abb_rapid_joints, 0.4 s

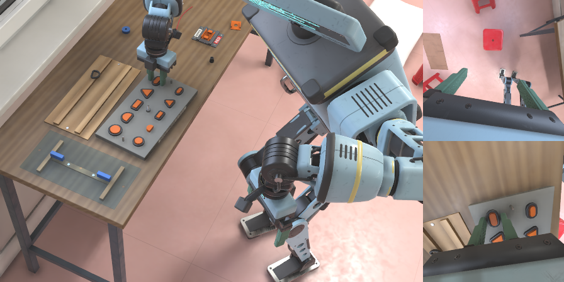R joints 125 76 -114 128 -102 74 19, 377 -346 32, -1 0 -100, -58 82 1, 32. L joints 12 123 34 112 122 -88 36, 429 364 306, 0 0 -100, 0 -100 0, 110. Torso joints 337. Base. Camera 919 911 1456, -32 -53 -78, -89 44 7
T_ROB_R: MoveAbsJ [125.0,75.8,-113.6,128.4,-101.8,73.7,18.8], vmax, fine, tool0;
T_ROB_R: g_MoveTo 32.2;
T_ROB_L: MoveAbsJ [11.8,122.5,33.6,111.6,121.8,-87.5,36.0], vmax, fine, tool0;
T_ROB_L: g_MoveTo 110.0;
Set_torso [337.2];
Set_base [0.0,0.0,0.0];

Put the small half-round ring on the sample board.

T_ROB_R: MoveAbsJ [129.7,75.7,-108.1,121.2,-93.3,80.2,4.9], vmax, fine, tool0;
T_ROB_R: g_MoveTo 41.2;
T_ROB_L: MoveAbsJ [11.8,122.6,33.6,111.5,121.8,-87.5,36.0], vmax, fine, tool0;
Set_base [0.0,0.1,0.0];
